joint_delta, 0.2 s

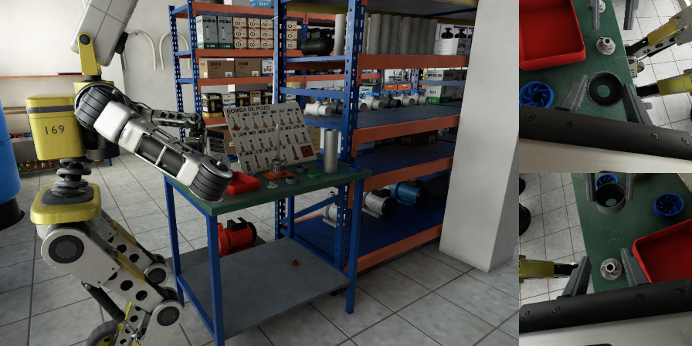R joints 51 33 -71 115 -106 56 -21, 347 50 67, -2 71 -71, 100 3 0, 46. L joints 50 62 -64 106 -66 69 -75, 370 165 67, -17 -69 -71, -97 25 0, 52. Torso joints 343. Base. Camera 50 -1095 426, 40 87 -30, 91 -42 -2

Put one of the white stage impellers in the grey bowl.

L517500509513491479565497 B500500500
